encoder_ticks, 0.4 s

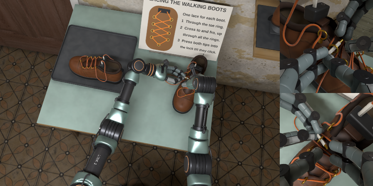R joints 71 -21 48 -1 -92 63, 738 20 890, 41 24 -88, 68 -72 12, 9, tips 0 -14 146, 12 12 147, -12 12 147. L joints 61 3 42 66 -80 32, 751 65 863, 30 -88 -37, -89 -39 22, 0, tips 0 3 146, 12 -5 148, -12 -3 147. Torso joints 490. Base. Camera 133 41 2144, 34 13 -93, 38 -93 1
2855,1806,2589,2032,1003,2764,9,0,-14,146,12,12,147,-12,12,147,2742,2085,2524,2804,1136,2412,0,0,3,146,12,-5,148,-12,-3,147,490,0,0,2048

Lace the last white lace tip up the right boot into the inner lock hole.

2850,1802,2582,2021,1020,2768,8,0,-14,146,12,12,147,-12,12,147,2736,2080,2542,2800,1134,2424,0,0,-3,143,12,2,145,-12,1,145,490,0,0,2048
